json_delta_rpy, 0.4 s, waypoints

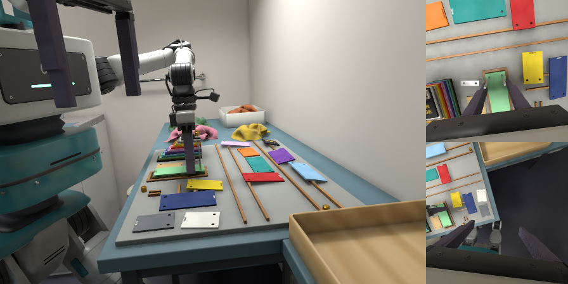R 359 -99 278, 0 0 -100, 0 -100 0, 128. L 326 242 37, 1 0 -100, 40 -92 1, 55. Base. Camera 634 -414 294, -33 91 -26, 95 32 -7

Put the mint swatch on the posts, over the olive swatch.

{"right": {"position": {"x": -0.2, "y": -0.1, "z": 0.1}}, "left": {"position": {"x": -0.2, "y": 0.0, "z": -0.9}, "rotation": {"roll": 0.1, "pitch": 0.1, "yaw": 0.0}, "grip": 0.53}, "base": {"forward": -0.1, "left": 0.0, "turn_left": 0.0}}
